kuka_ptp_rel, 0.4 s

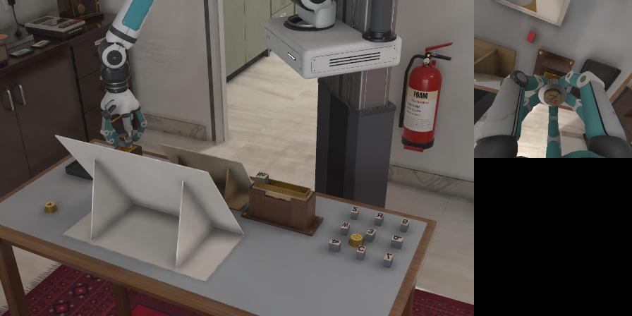R joints 0 51 95 -1 34 82, 623 -3 132, 0 -1 -100, 15 -99 1, 40, tips 0 -29 146, 28 -8 145, 16 22 146, -15 22 146, -27 -9 145. Torso joints 788. Base. Camera 738 1524 880, -25 -84 -48, -95 30 -3

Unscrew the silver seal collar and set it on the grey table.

PTP_REL {A1 0.03, A2 0.05, A3 0.04, A4 0.32, A5 -0.03, A6 -45.37}
GRIP(25.0)
SET_middle({middle_x 1.1, middle_y 0.0, middle_z 0.0})
SET_ring({ring_x -0.8, ring_y 0.1, ring_z 1.0})
